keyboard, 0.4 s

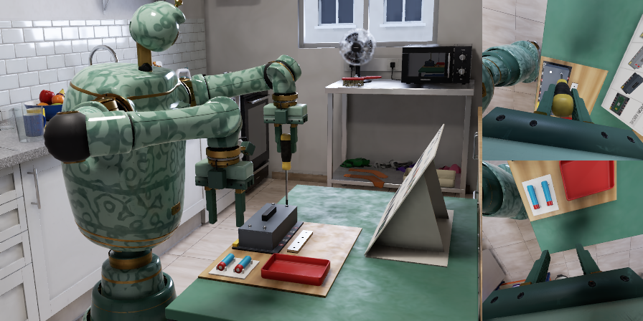R -43 391 1094, 0 100 1, 92 0 -38, 50. L 115 339 1510, 2 100 3, 92 -1 -39, 29. Base. Camera 568, -1 24 97, 100 3 0

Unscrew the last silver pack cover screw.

L> d2 s2 e51 l1 x10
